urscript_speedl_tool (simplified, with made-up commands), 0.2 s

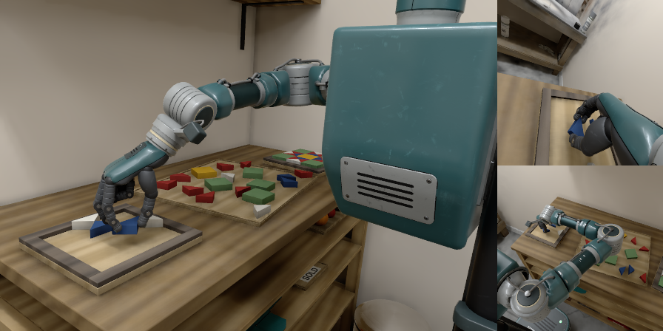R -193 267 594, -3 100 -1, -91 -3 -40, 26, tips 16 25 124, 24 65 125, 6 67 125, -10 41 61, -21 40 55. Base. Camera 330, 1 26 97, 100 -5 0

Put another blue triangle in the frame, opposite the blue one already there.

speedl(in_tool([0.000, 0.000, 0.000, 0.00, 0.00, 0.00]), a=5)
rq_move(226)
set_thumb([0.000, 0.000, 0.000])
set_index([0.000, 0.000, 0.000])
set_middle([0.000, 0.000, 0.000])
set_ring([0.000, 0.000, 0.000])
set_little([0.000, 0.000, 0.000])
set_base([0.000, 0.000, 0.00])
